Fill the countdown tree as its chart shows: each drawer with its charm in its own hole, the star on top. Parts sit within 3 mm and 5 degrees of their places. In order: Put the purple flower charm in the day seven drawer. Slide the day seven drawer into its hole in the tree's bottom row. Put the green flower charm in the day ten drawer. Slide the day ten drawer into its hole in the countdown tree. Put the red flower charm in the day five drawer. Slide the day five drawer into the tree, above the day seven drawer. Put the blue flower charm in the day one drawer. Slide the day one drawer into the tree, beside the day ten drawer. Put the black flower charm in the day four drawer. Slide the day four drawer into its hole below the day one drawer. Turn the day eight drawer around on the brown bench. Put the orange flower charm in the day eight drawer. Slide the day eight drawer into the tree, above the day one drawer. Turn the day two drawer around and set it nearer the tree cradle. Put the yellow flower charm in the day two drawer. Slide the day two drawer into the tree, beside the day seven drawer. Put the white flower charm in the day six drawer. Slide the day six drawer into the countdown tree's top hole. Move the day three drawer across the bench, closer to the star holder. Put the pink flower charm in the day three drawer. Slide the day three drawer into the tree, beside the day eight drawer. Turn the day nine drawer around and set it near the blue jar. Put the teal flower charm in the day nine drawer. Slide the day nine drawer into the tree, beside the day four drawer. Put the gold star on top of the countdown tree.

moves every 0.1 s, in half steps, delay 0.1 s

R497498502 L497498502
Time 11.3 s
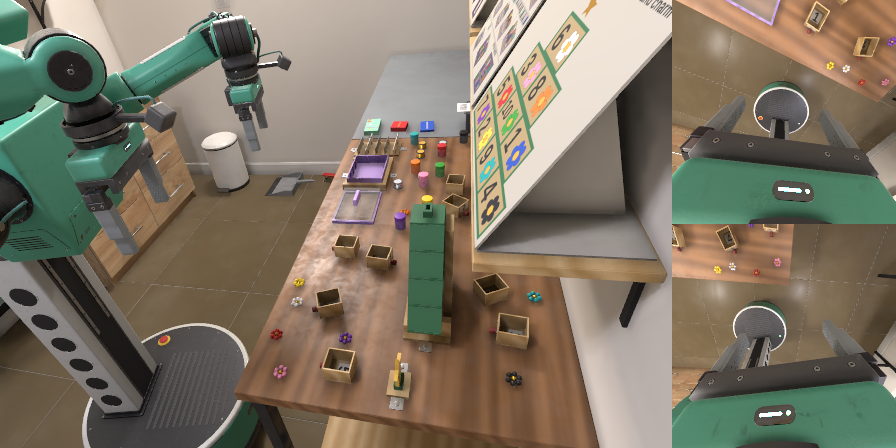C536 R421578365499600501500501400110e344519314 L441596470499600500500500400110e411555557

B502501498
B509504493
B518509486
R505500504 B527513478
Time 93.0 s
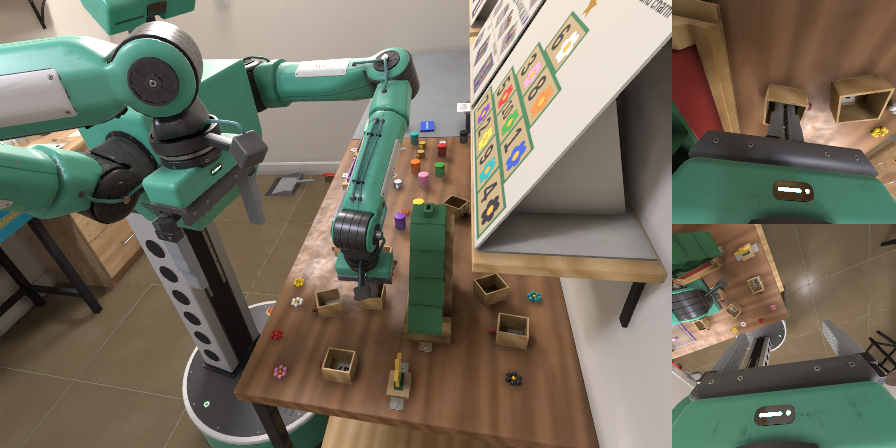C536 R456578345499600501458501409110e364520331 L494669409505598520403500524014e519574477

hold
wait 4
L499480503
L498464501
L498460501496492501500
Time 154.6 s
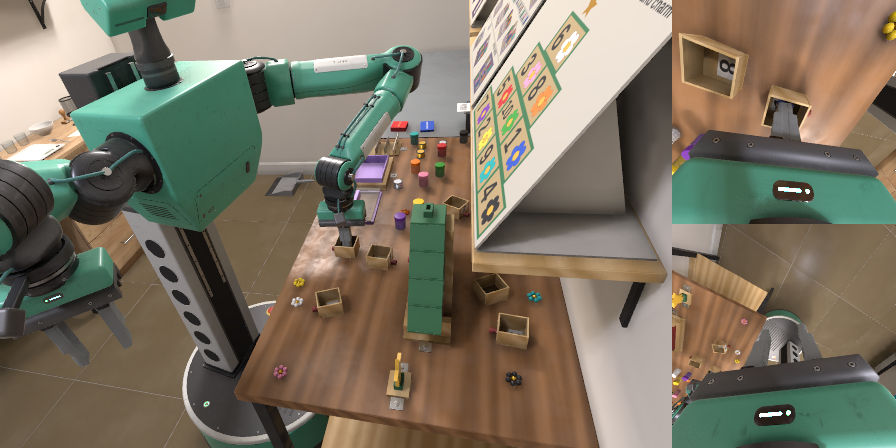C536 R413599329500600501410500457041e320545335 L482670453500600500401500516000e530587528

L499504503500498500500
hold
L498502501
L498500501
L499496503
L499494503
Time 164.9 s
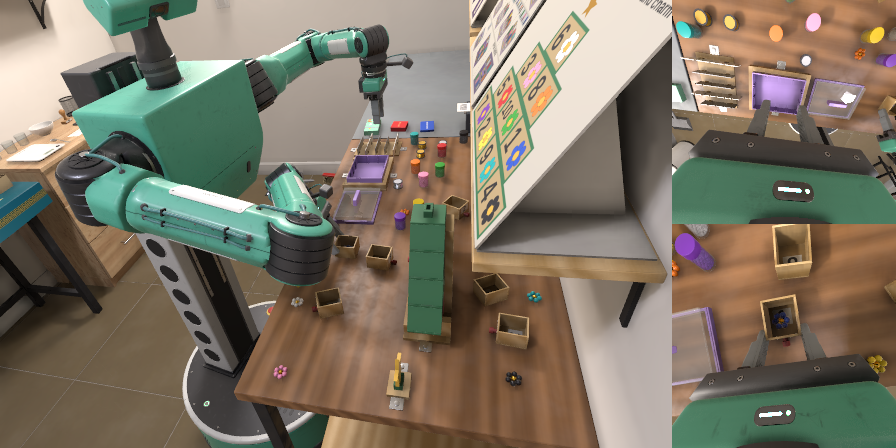C536 R476670455548587487473500404047e469601373 L512624539500600501473501404040e465587616

R497496499500500500490
R497482499499500498490
R500466493
R507452464499498496500
R514446431499496491500
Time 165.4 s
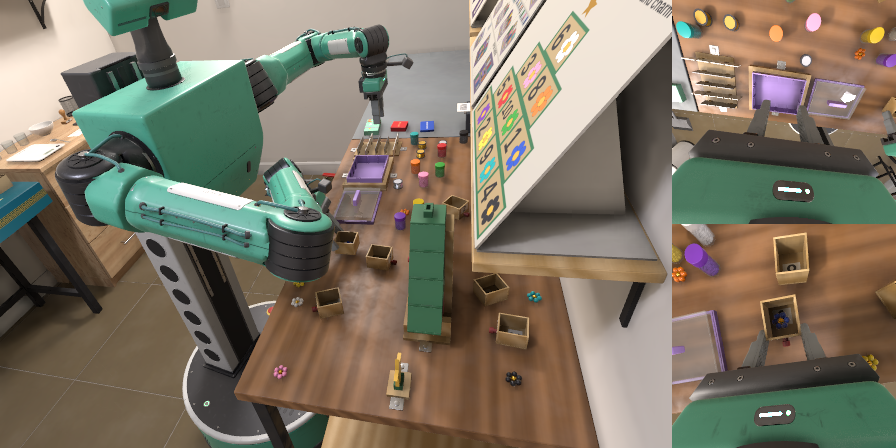C536 R476666454549586486473500404047e470599373 L512624539500600501473500404040e465587616

R521444405498496489500
R528444390497498492500e438440388
R536448387498500494500
R540454387498500494500
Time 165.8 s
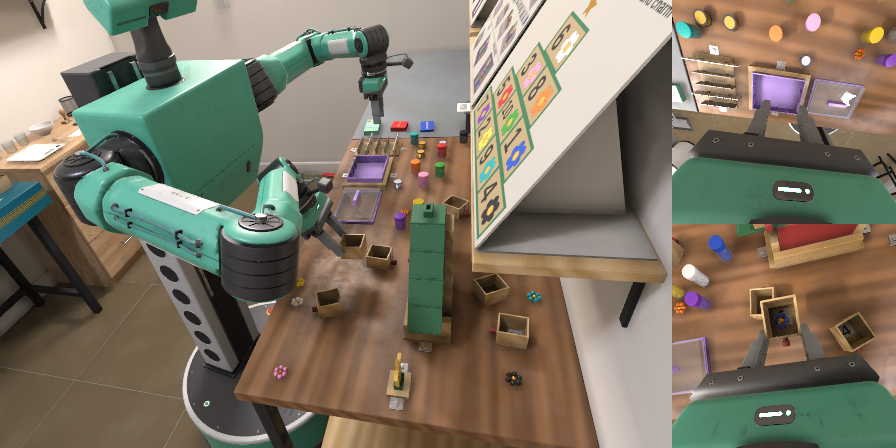C536 R481655435554583487476500403047e461586353 L512624539500600500473500404040e465587616

R544458389
R547458390499498498500
R551460392499500498500
R549462400
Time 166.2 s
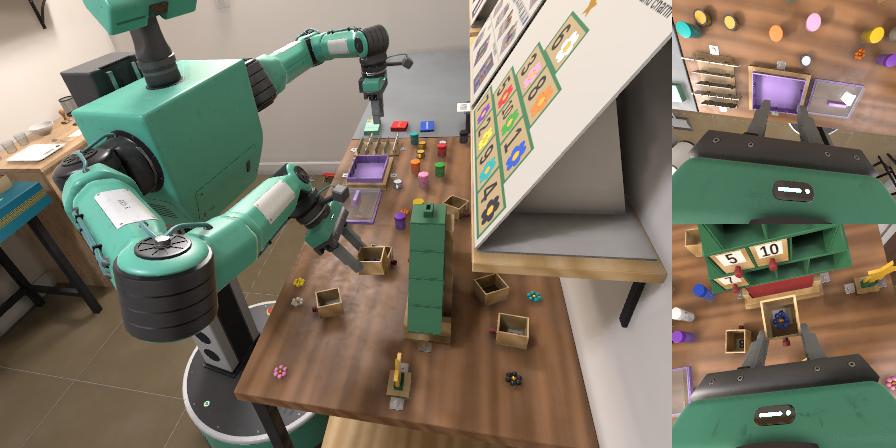C536 R493644408556582486476500403047e441575331 L512624539500600500473500404040e464587616

R540470426499500498500
R525482455
R512490478
hold
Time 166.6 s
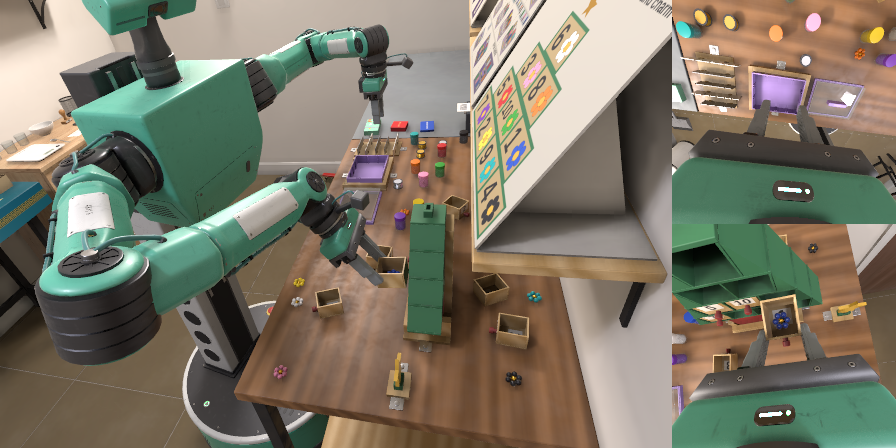C536 R501640395557581486476500403047e428571322 L512624539500600501473501404040e464587616

hold
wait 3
R498500501
R497502502502500499500
R497506502
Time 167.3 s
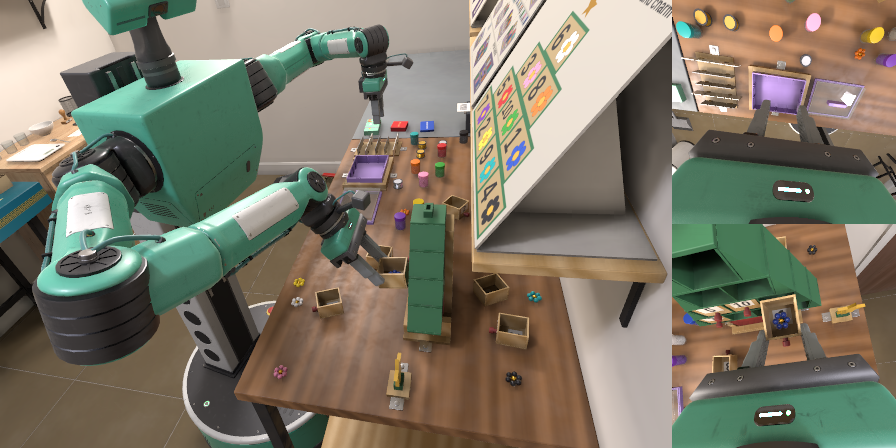C536 R501639394557581486476500403047e427571322 L512624539500600501473501404040e464587616

R497506502
R499506503
R501504502
R504502499
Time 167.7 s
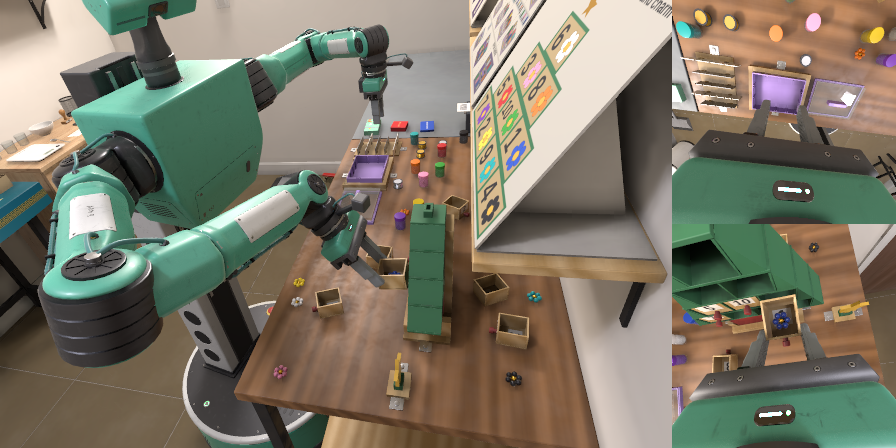C536 R501641395557581486476500403047e428572322 L512624539500600501473501404040e464587616

R505502497
R507502496
R507498496501500502500
R508496497502500506500
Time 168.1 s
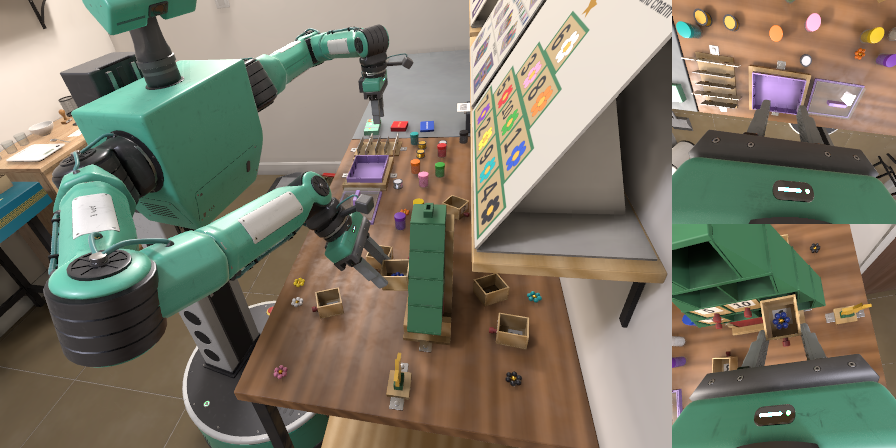C536 R503642395557581487476500403047e428572323 L512624539500600501473501404040e464587616

R506496498503500508500
R506496498504500509500
R506496498504500509500
R506496498503500508500
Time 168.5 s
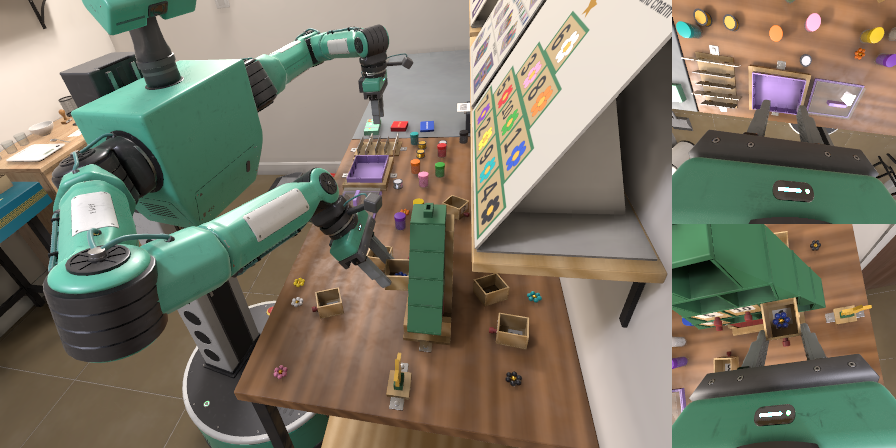C536 R505641394553584488476501403047e429571323 L512624539500600501473501404040e464587616

R508496497502500506500
R508498497
R508500497
R508500497
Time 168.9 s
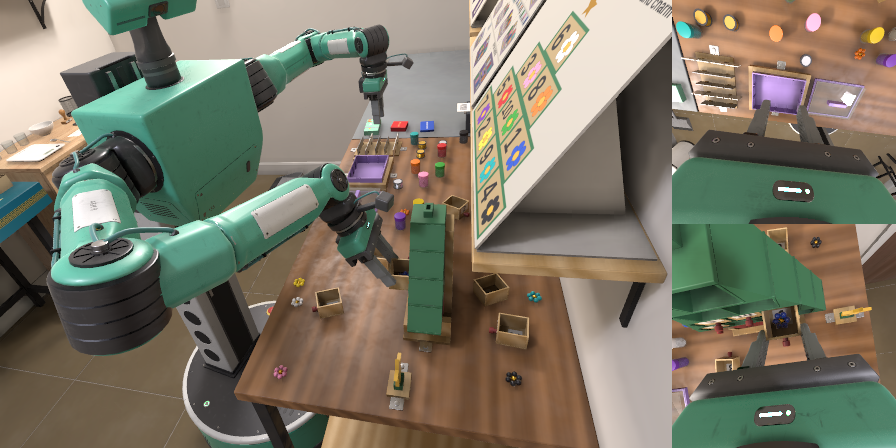C536 R507640394548587488476501403047e430570324 L513624539500600501473501404040e464587616

R509500496
R509500496
R507500496
R507500496
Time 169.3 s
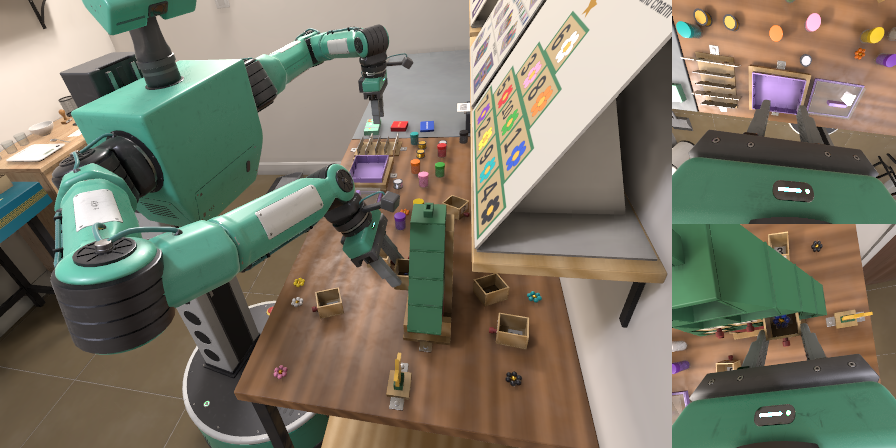C536 R509641393549587488476501403047e431570325 L512624539500600501473501404040e464587616

R509500496e505494504
R508500497500500500510
R503500498
hold
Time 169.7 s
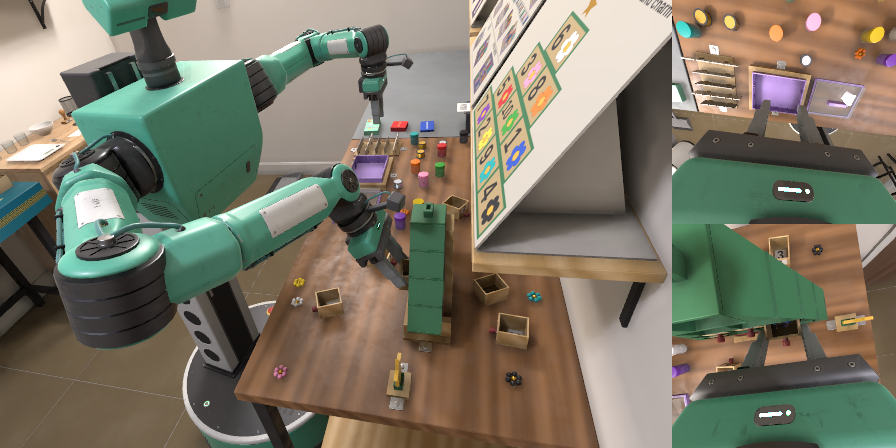C536 R511641393548587488476500403057e432569325 L512624539500600501473501404040e465587616

hold
hold
R494498499
R491500501
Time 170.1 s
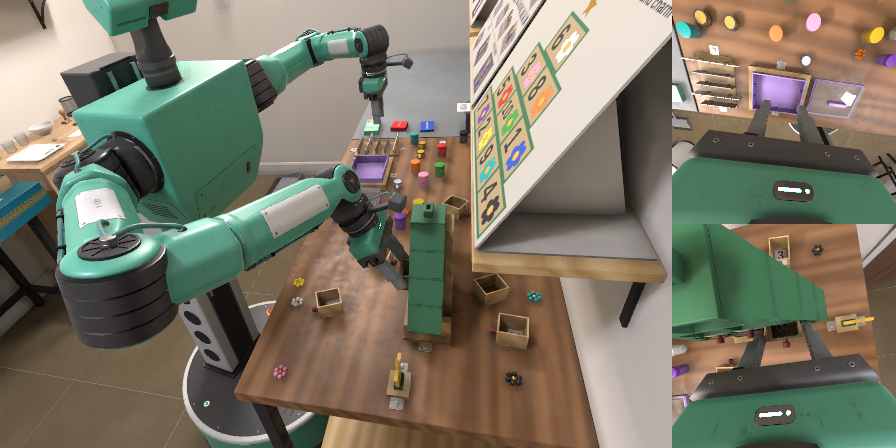C536 R512641393548587488476501403057e432569325 L512624539500600501473501404040e464587616

R488500501
R488500501
R488500501
R488502503
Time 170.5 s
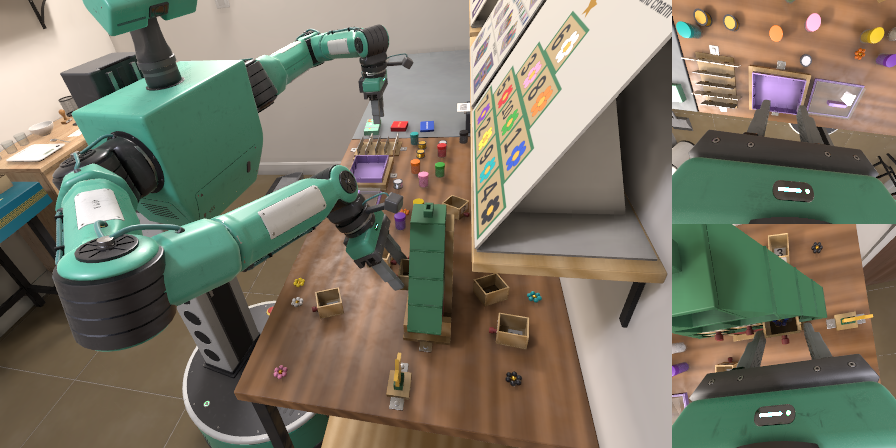C536 R510641393549587488476500403057e431569325 L512624539500600501473501404040e464587616

R488502503
R488500501
R488500501
R489500502
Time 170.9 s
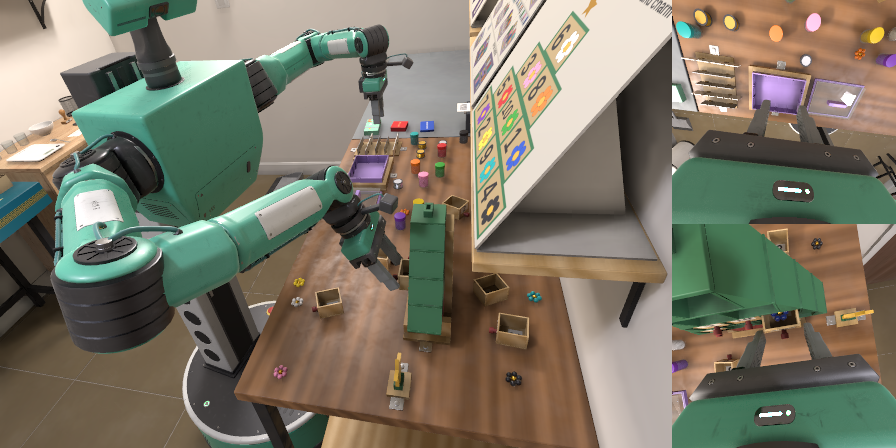C536 R508642393549587488476500403057e431570325 L512624539500600501473500404040e464587616

R491500501
hold
hold
R499498498500500500469
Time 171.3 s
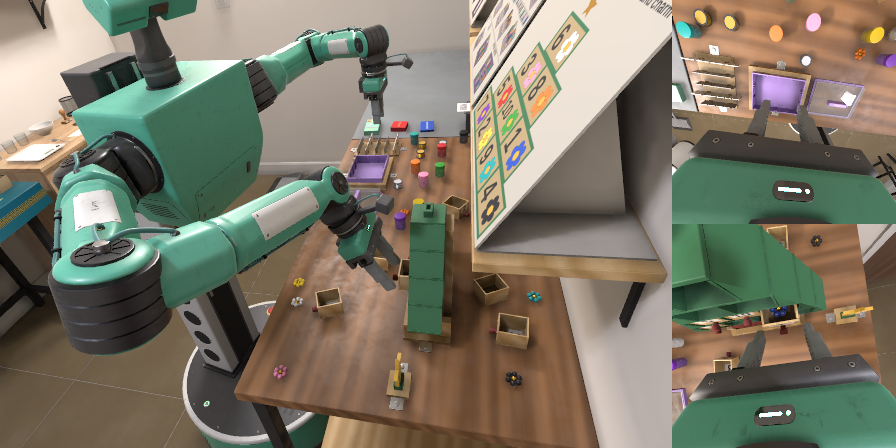C536 R507642394549587488476501403057e430570324 L512624539500600501473500404040e464587616

hold
hold
hold
hold
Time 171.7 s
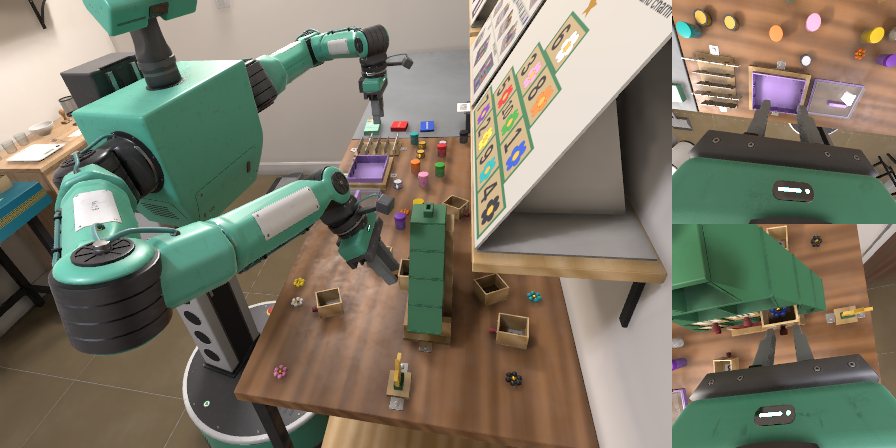C536 R507642393548587488476500403026e430570324 L512624539500600501473501404040e465587616

R502500499
R506500498
R508498497
R507498496
R505498497
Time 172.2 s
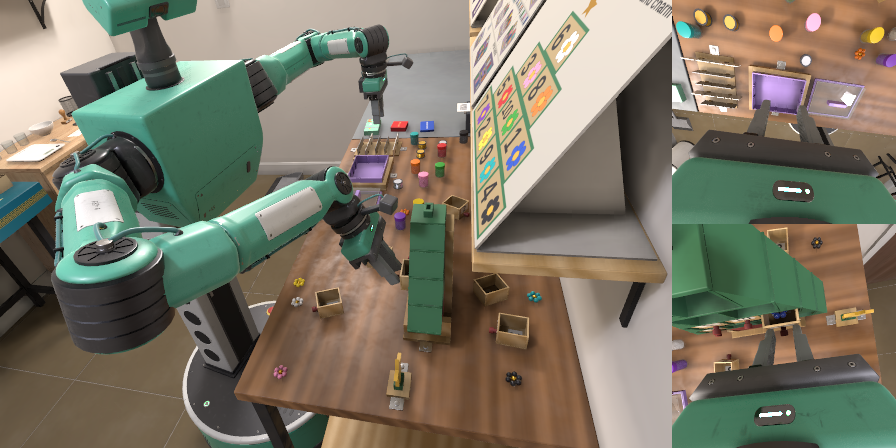C536 R508642393548587488476500403026e431570325 L512624539500600501473501404040e465587616

R506500498
R508500497
R508498494
R507498496
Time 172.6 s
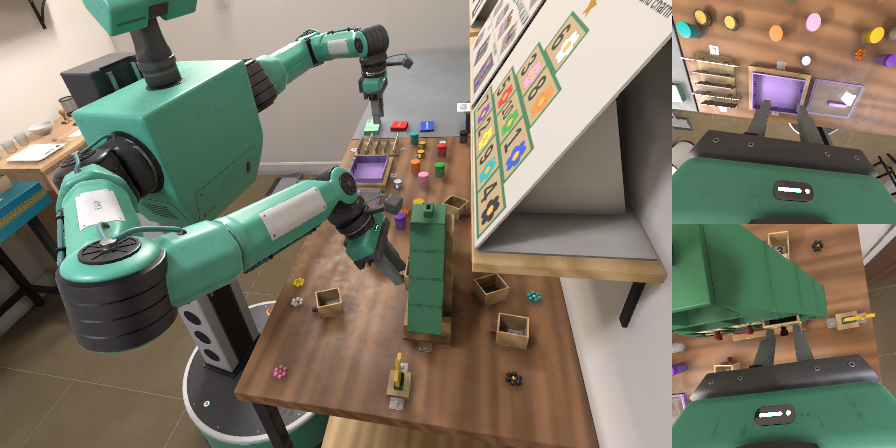C536 R510642393548587488476500403026e432570325 L512624539500600501473501404040e465587616

R508498497
R508498497
R507498496
hold
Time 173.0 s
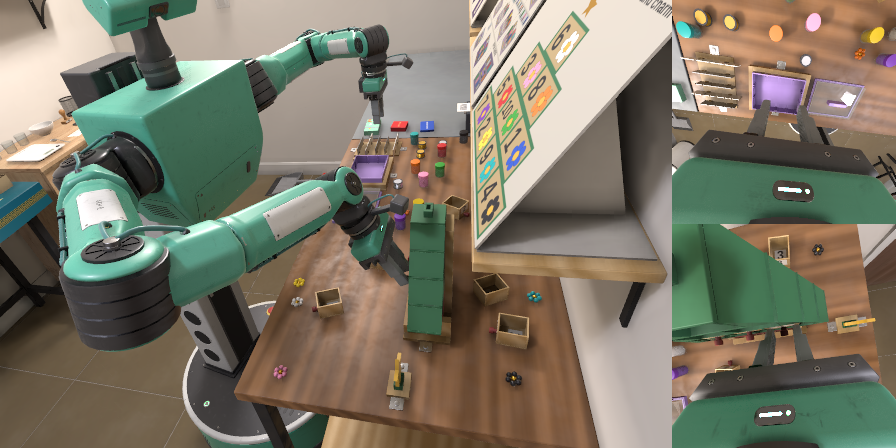C536 R513642392548587488476500403026e432570326 L512624539500600501473501404040e464587616

hold
hold
R485500503
R469500504
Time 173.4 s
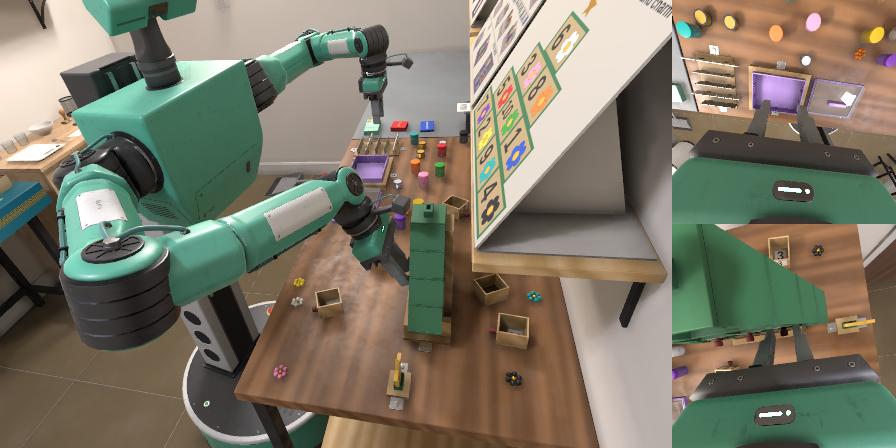C536 R513642392548587489476500403026e432570326 L512624539500600501473501404040e465587616

R460500490500496500500
R462502468501490502513
R467510433499484503500
R476518403501480504500e409504457
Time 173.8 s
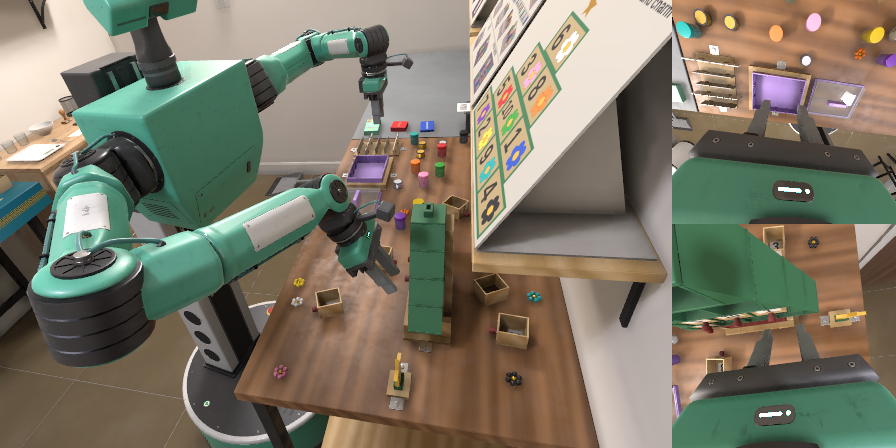C536 R505643388548587491481500402039e426571322 L512624539500600500473500404040e465587616

R492524390502480506500e414502464
R508528389501482504500
R538530405499484503500
R568532421499488503500
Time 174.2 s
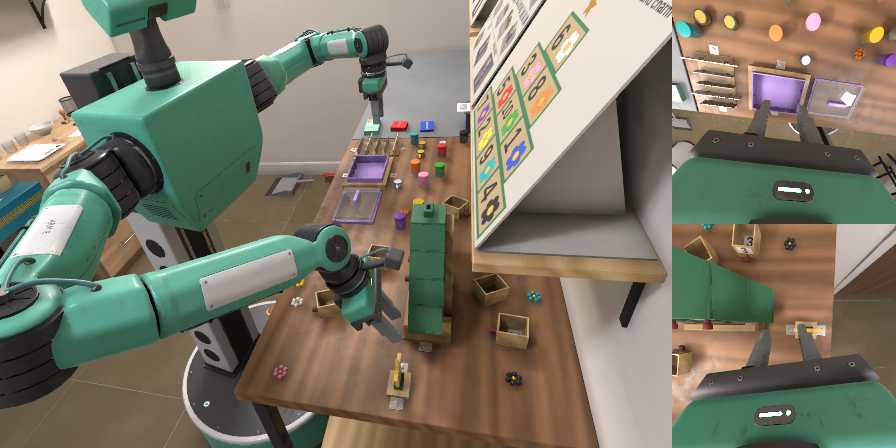C536 R505648367546589498494501400039e408572314 L512624539500600501473501404040e464587616

R594532447499492503500
R606532468499494503500
R611528486498496501500e595516542
R614526494499496498500
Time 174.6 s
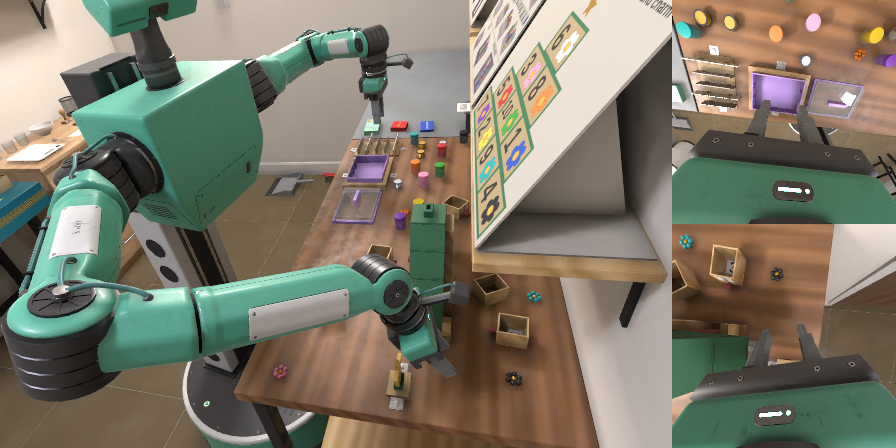C536 R527656354544590501502501400039e418576317 L513624539500600501473501404040e465587616

R611524501500496500500
R602522505500496500500
R572516507500494500500
R543512507500494500500
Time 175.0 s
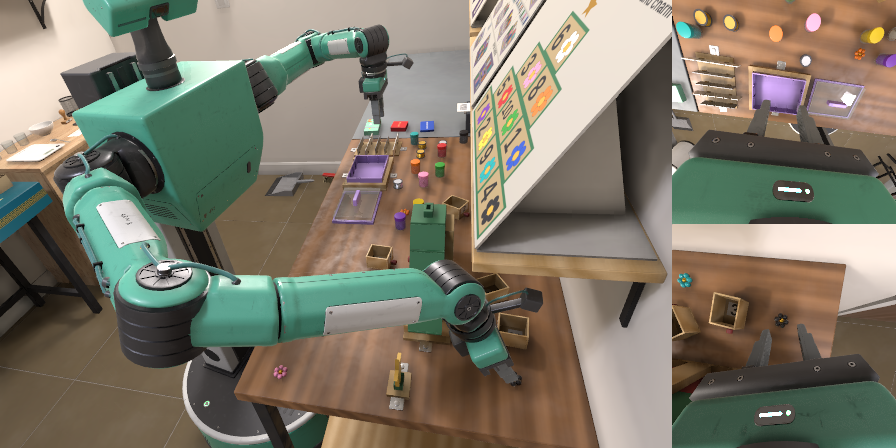C536 R550662354543590503505501400039e438582329 L513624539500600501473501404040e464587616

R519504504
hold
hold
hold
hold
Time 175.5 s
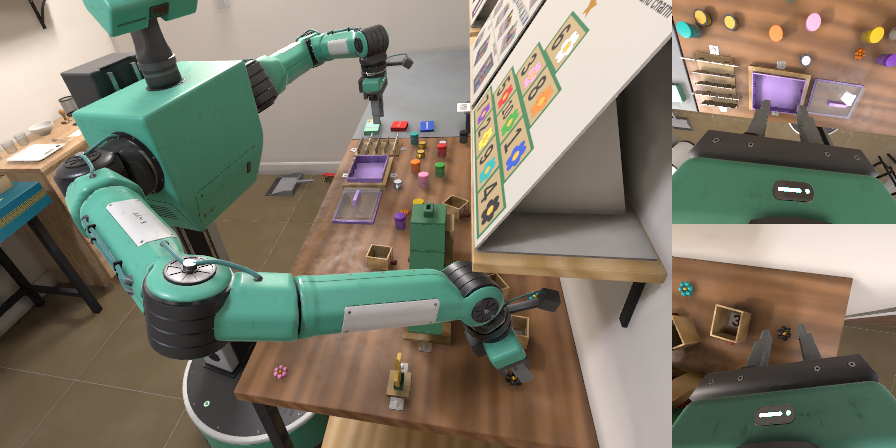C536 R554663355543590504507501400039e443585333 L512624539500600501473501404040e464587616

R498510501498498501500
R499524503
R498540504
R498548504
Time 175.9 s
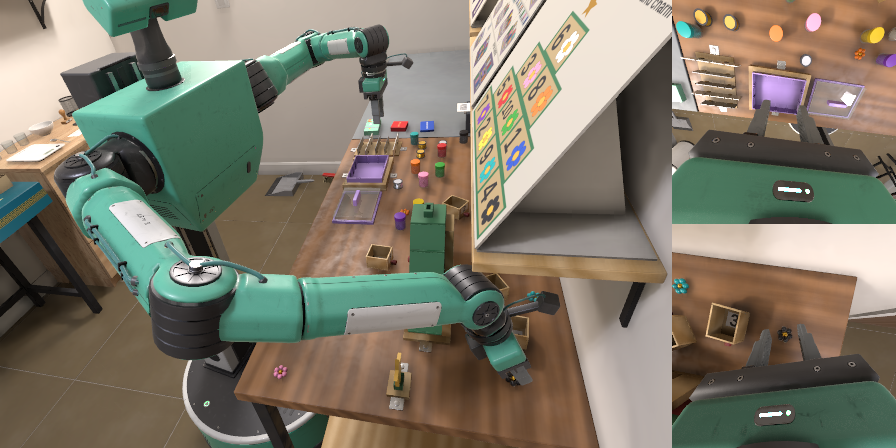C536 R554666355542591504508500400039e444587333 L512624539500600501473500404040e464587616

R497540502498500501500
R497524499
R497510499
R497504499500500500461
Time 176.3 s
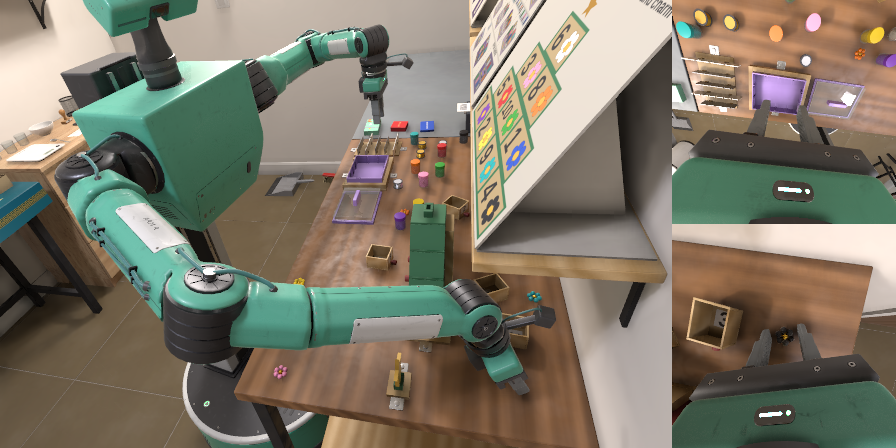C536 R554674356542591503508499400039e445591335 L512624539500600501473501404040e464587616

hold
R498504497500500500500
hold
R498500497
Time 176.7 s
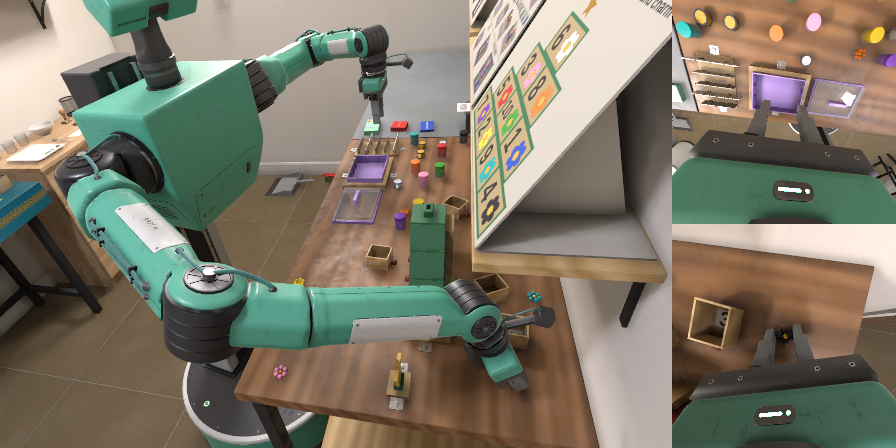C536 R554674356542591504509500400027e445592335 L512624539500600500473500404040e464587616

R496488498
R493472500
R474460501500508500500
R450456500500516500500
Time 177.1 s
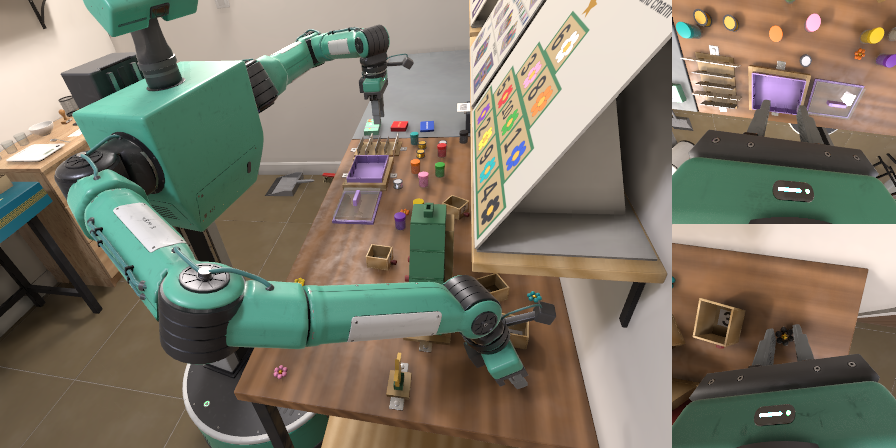C536 R554671356542591503508500400027e445590334 L513624539500600501473501404040e465587616

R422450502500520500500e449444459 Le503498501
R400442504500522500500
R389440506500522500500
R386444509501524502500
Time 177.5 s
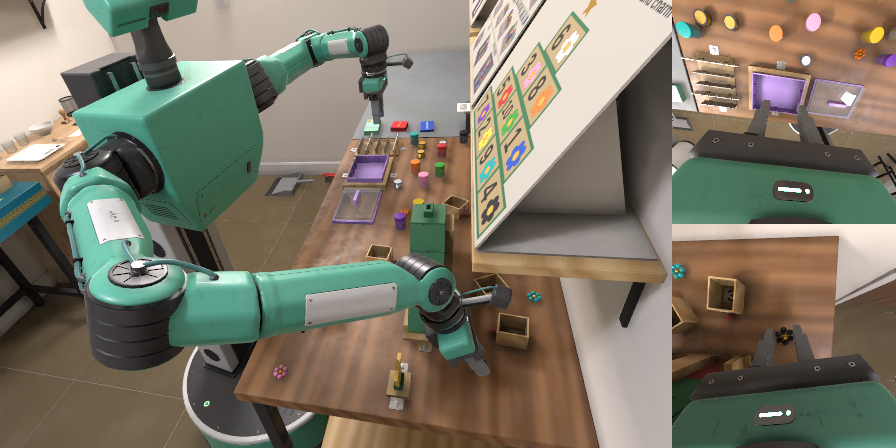C536 R536659356543590496492499400027e433578325 L512624539500600500473500404040e464587616

R382450511501528502500
R381458516501534502500
R383472527501544502500
R387488539501556502500e478488493
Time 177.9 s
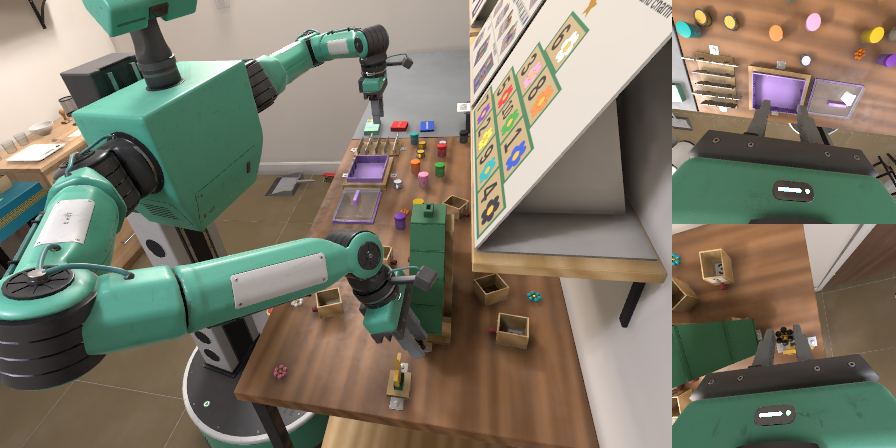C536 R510649359540590486469500405027e416571317 L512624539500600501473501404040e464587616

R399510558500564500500e520498508
R414526576500566500500
R428536594501562502500
R436536603501556502500
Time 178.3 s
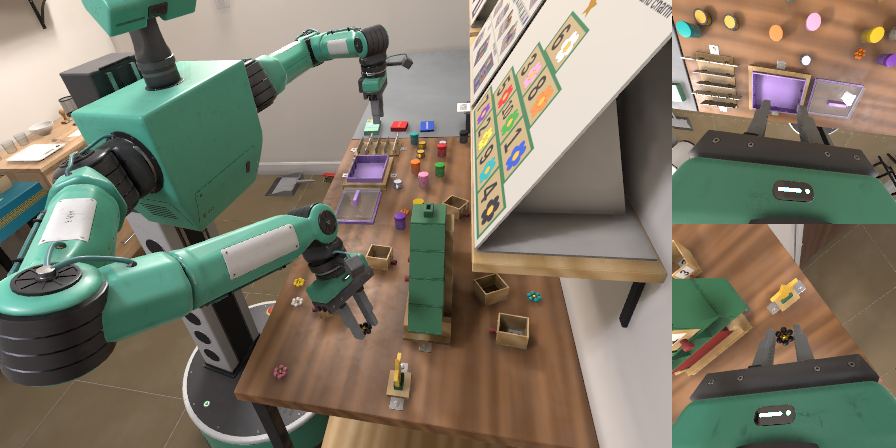C536 R489652372530591470429500430027e418571318 L512624539500600501473501404040e465587616

R438532609500550500500
R439530608500548500500
R445526599500546500500e594546570
R454522586501544502500e577544569
